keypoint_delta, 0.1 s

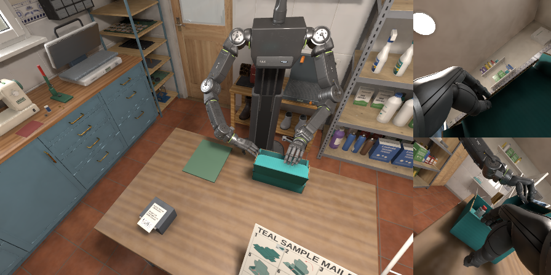R 161 915 754, 38 90 -19, 81 -43 -39, 71, tips 13 -2 105, 18 80 105, 3 83 105, -11 81 103, -23 82 89. L 279 765 570, -50 41 -76, 23 91 34, 3, tips 12 -29 105, 19 -44 106, 4 -44 105, -11 -43 103, -23 -39 92. Base. Camera 1832, -6 71 70, 100 9 0

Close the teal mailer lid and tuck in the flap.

R502507499507494499484511510t500500500i500500500m501482500r500501500l500500500 L508492518500503503502512505t500500500i500501500m499500500r500500499l500497500 B500500500
